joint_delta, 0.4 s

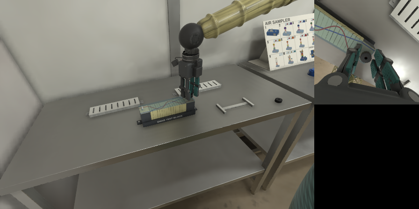R joints 112 19 70 108 -74 -72 -114, 633 94 95, 0 0 -100, 30 -95 0, 35. Torso joints 604. Base. Camera 95 359 457, 80 -17 -57, -27 -96 -10

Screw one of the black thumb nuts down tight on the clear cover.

R520494476500518523809465 T501 B500500500
